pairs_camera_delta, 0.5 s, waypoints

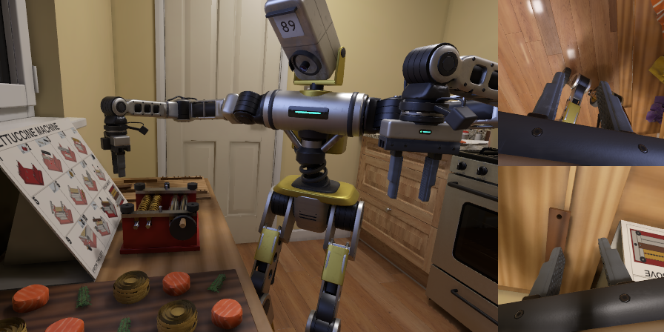R -423 18 974, -3 97 23, 64 19 -75, 42. L 276 45 517, -5 97 22, -99 -8 14, 40. Base. Camera 341, 5 -97 -22

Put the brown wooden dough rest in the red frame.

R: position x=-50 y=+23 z=+40 rotation rx=-1.4 ry=+22.2 rz=+6.4 | base forward=+0 left=+0 turn_left=+0.0
